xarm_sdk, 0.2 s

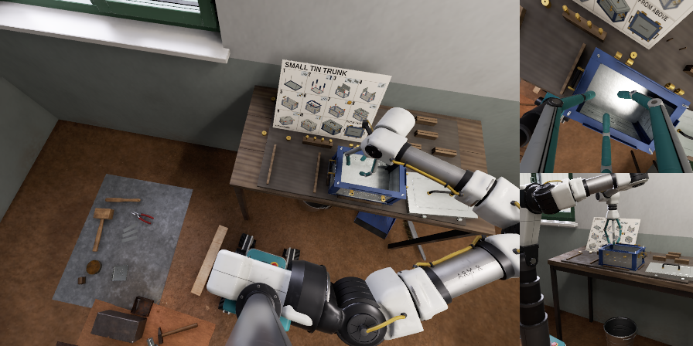R 509 -233 163, 4 -1 -100, 8 -100 2, 51, tips 0 -32 205, 28 16 205, -27 16 205. Base. Camera 43 7 1050, 34 11 -93, 29 -96 -1
arm.set_servo_cartesian([509.2, -233.0, 163.4, 179.1, -2.4, 4.6])
arm.set_gripper_position(250)
arm.move_thumb(0.0, -32.4, 205.1)
arm.move_index(27.9, 16.1, 204.8)
arm.move_middle(-27.5, 15.8, 204.9)
base.move(0.0, 0.0, 0.0)

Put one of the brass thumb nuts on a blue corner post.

arm.set_servo_cartesian([510.1, -233.0, 163.7, 179.1, -2.3, 4.9])
arm.set_gripper_position(191)
arm.move_thumb(0.0, -25.9, 202.1)
arm.move_index(21.5, 12.7, 201.8)
arm.move_middle(-22.1, 12.4, 201.9)
base.move(-0.1, 0.0, 0.0)
